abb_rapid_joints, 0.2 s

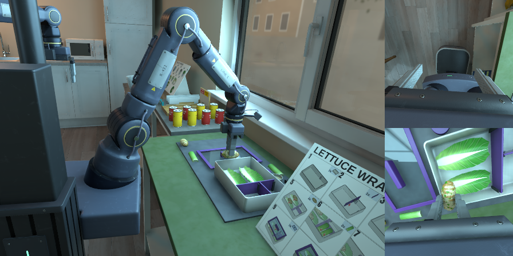R joints 67 7 -9 106 -5 48 18, 143 -572 120, 0 1 -100, -100 3 0, 26. L joints -37 13 -2 91 -16 88 37, 368 82 344, 0 0 -100, 0 -100 0, 110. Torso joints 481. Base. Camera -677 -254 530, 92 -18 -35, -18 -98 5
T_ROB_R: MoveAbsJ [67.0,7.1,-9.3,106.2,-4.7,47.8,18.4], vmax, fine, tool0;
T_ROB_R: g_MoveTo 25.8;
T_ROB_L: MoveAbsJ [-36.8,12.7,-1.6,91.2,-15.9,88.1,37.4], vmax, fine, tool0;
T_ROB_L: g_MoveTo 110.0;
Set_torso [481.5];
Set_base [0.0,0.0,0.0];

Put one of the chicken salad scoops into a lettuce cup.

T_ROB_R: MoveAbsJ [67.1,9.5,-12.9,102.0,-1.7,49.0,36.3], vmax, fine, tool0;
T_ROB_R: g_MoveTo 24.8;
